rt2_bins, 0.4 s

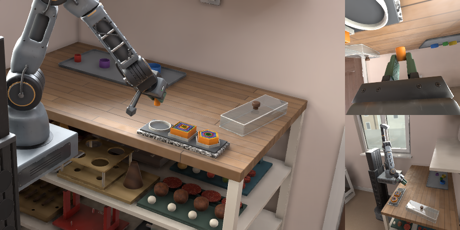R 391 -262 106, 75 2 -66, -2 100 1, 20. Base. Camera -1087 -1094 827, 80 42 -42, 49 -87 7

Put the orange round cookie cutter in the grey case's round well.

0 95 102 120 128 128 125 217 128 128 128
